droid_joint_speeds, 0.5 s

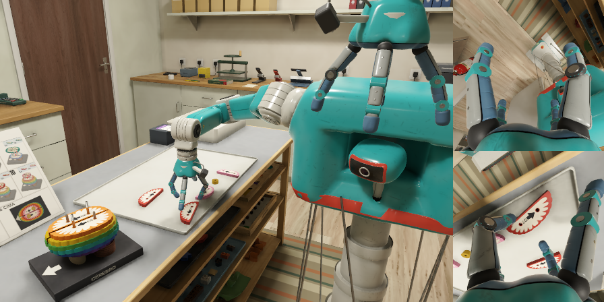R joints -55 54 43 137 -109 92 -105, 113 -512 70, -1 -1 -100, 34 -94 0, 57, tips 0 -35 123, 95 0 110, 0 35 123, -95 0 110. L joints 123 19 -62 55 -69 114 -20, 417 -18 457, 0 0 -100, 0 -100 0, 126, tips 0 73 123, 73 0 123, 0 -73 123, -73 0 123. Torso joints 414. Base. Camera 865 -6 550, -84 -42 -35, -45 89 1

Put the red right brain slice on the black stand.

[0.03, -0.01, -0.11, -0.05, -0.08, -0.05, 0.02, 0.54, 0.000, 0.000, 0.000, 0.000, 0.000, 0.000, 0.000, 0.000, 0.000, 0.000, 0.000, 0.000, 0.00, 0.00, 0.00, 0.00, 0.00, 0.00, 0.00, 0.00, 0.000, 0.000, 0.000, 0.000, 0.000, 0.000, 0.000, 0.000, 0.000, 0.000, 0.000, 0.000, 0.000, 0.000, 0.000, 0.000]
